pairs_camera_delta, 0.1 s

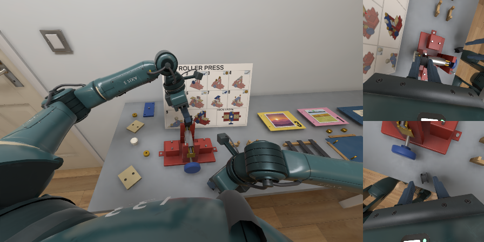R 114 184 420, -19 52 83, 80 -41 44, 47. L 22 -15 507, 32 74 59, 9 60 -80, 19. Base. Camera 497, 0 -72 -70

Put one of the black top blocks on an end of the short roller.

R: position x=+0 y=+0 z=+0 | L: position x=+0 y=+6 z=+1 rotation rx=+3.7 ry=+1.6 rz=-1.6 grip=-19 | base forward=+0 left=+0 turn_left=+0.0
